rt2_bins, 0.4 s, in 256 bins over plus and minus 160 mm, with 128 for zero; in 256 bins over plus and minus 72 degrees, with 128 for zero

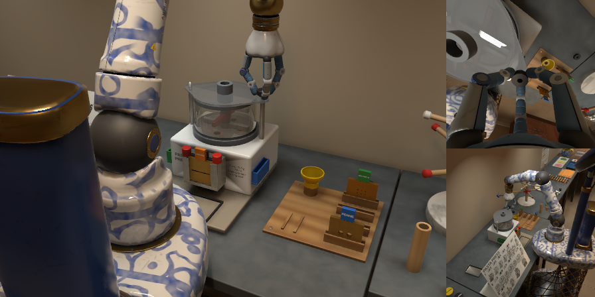R 477 -162 265, 0 0 -100, -23 -97 0, 23, tips 0 -20 147, 17 9 146, -17 10 147. Base. Camera -509 -299 654, 85 21 -48, 23 -97 -2

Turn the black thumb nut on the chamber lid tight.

0 128 128 127 128 128 127 240 128 128 128 128 128 128 128 128 128 128 128 128
